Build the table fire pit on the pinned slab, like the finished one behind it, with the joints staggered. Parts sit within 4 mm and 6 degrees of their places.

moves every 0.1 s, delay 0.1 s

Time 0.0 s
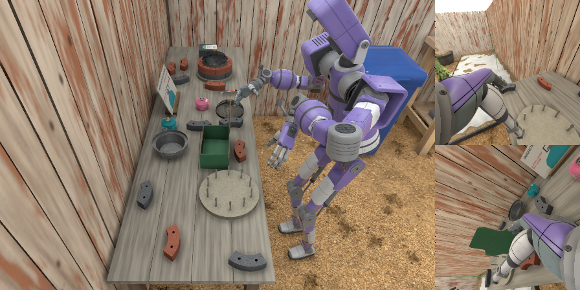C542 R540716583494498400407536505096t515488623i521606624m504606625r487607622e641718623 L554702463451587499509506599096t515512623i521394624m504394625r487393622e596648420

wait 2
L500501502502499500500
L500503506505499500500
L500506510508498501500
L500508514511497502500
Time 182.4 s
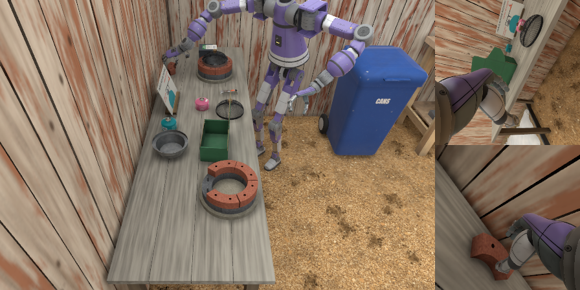C542 R416762763479591535403484483062t515508625i521585626m504584625r488585621e498673783 L611739587482579441598515491061t515491625i521415626m504415626r488414622e693658640

R498522502t500504500i500496500m500495500r500495500
R499519501i500496500m500495500r500495500
R500515501t500504500i500495500m500495500r500495500
R500510501t500504500i500495500m500495500r500495500
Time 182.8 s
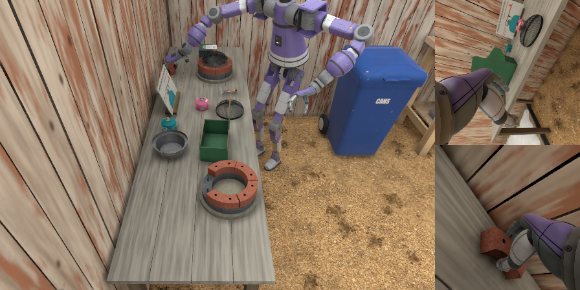C542 R416771763480592535402485484051t515512625i521580626m504577625r488579621e499680777 L611739587482579441598515491061t515491625i521415626m504415626r488414622e693658640

R500505500t500504500i500495500m500495500r499495500
R500502500t500504500i500495500m500495500r499495500
Rt500504500i500495500m500495500r500495500
Rt499500500i500494500m500500499r500495500
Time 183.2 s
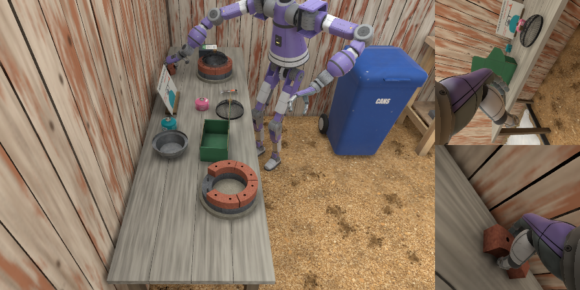C542 R416772763480592535403485484044t515515625i521574626m504574626r487574622e499681776 L611739587482579441598515491061t515491625i521415626m504415626r488414622e693658640

Rt500499500i500494500r501500500
Rt500509499i500496499m500496499r500499500
Rt502526494i500489497m500491498r500497499
R500500500t504540487i500481494m500488497r500495499
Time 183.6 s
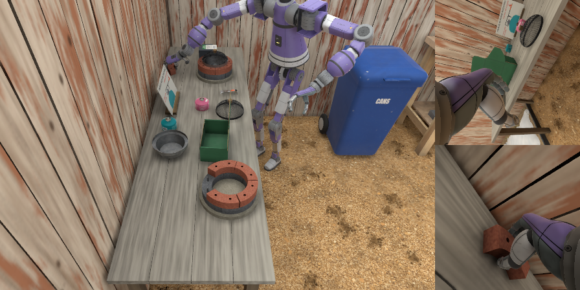C542 R416772763480592535403485484041t515516624i521572625m504573625r487573622e499681776 L611739587482579441598515491061t515491625i521415626m504415626r488414622e693658640

Rt504542485i499478493m500487496r500494499
Rt504541486i499476493m501485496
R500499500r501494499
R500497500r501493499
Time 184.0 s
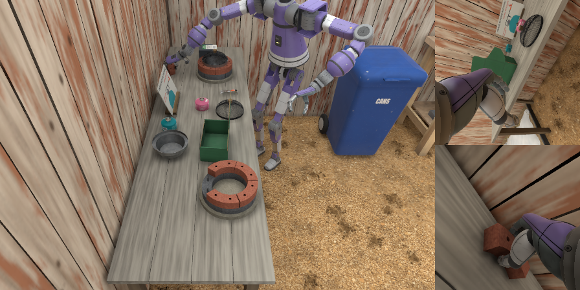C542 R415772763480592535402485484039t516518624i520572625m504573625r487572622e499681776 L611739587482579441598515491061t515491625i521415626m504415626r488414622e693658640

R500495500
R500488499499500501500
R500480498e496482511
R501470495t500542485m500487496r500495499e496475513
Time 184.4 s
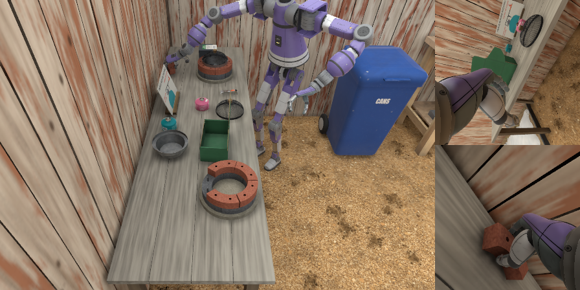C542 R416766763479592534403484484039t519517625i521572625m504571625r488570622e498677779 L611739587482579441598515491061t515491625i521415626m504415626r488414622e693658640

R503461491
R505454483501501500500
R507454477
R508454470500501499500t498542485r501494499
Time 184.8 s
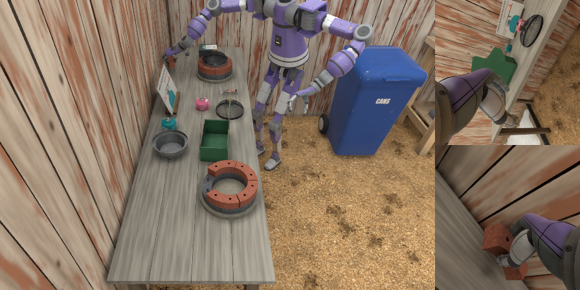C542 R417750756479591535403484484039t518517625i520572625m504571625r487570622e497666786 L611739587482579441598515491061t515491625i521415626m504415626r488414622e693658640

R509458467
R510462464500501500500e495483490
R510464460e494485484
R511468457500501500500e494488479
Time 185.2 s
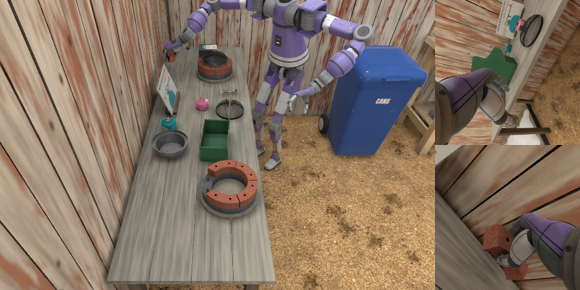C542 R422734742480592535402484486039t517517625i520571625m504571625r488570622e496659783 L611739587482579441598515491061t515491625i521415626m504415626r488414622e693658640

R512470455e495488476
R512473455e495490472
R512475454500501500500e496491468
R512479454t498542485i500477493e497493465
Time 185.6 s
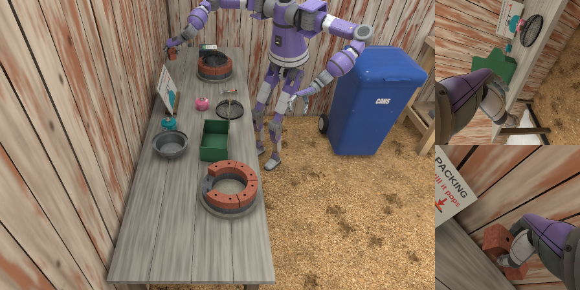C542 R427721720480592535402484487039t517517625i520571625m504571625r488570622e494655771 L611739587482579441598515491061t515491625i521415626m504415626r488414622e693658640

R512480452e499493462
R513483452e501495460
R513483452500501500500e503496457
R513487451e506499455
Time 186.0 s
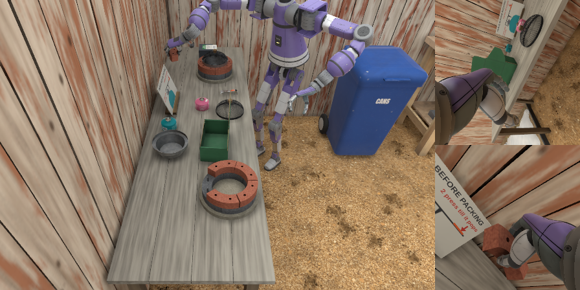C542 R433714699481592535402484488039t516517625i521571625m504571625r488570622e495652755 L611739587482579441598515491061t515491625i521415626m504415626r488414622e693657640

R513489449e509501452
R513491450500501500500e514503451
R514496451t498542485i499478493m501487495r501493498e518506450
R512499459
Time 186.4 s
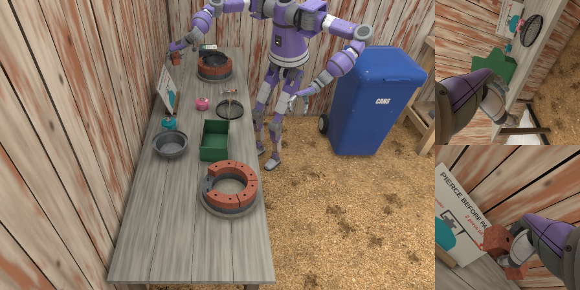C542 R439712678482592535402485490039t516517625i521571625m504572625r488570622e501654734 L611739587482579441598515491061t515491625i521415626m504415626r488414622e693657640

R509502467
R505501480
R503500489500500500500
R501500496
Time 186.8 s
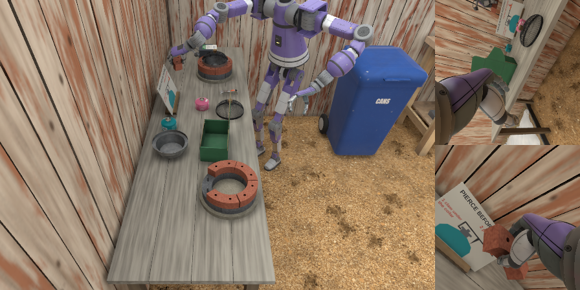C542 R441713670482592535402485490039t516517625i521571625m504572625r488570622e507657723 L611739587482579441598515491061t515491625i521415626m504415626r488414622e693658640

hold
hold
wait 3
R500497501
hold
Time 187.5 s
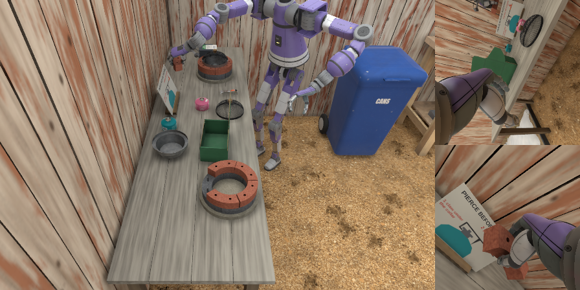C542 R441713670482592535402485490039t516517625i521571625m504572625r488570622e507657722 L611739587482579441598515491061t515491625i521415626m504415626r488414622e693658640

hold
hold
Rt497542485
hold
B501502500
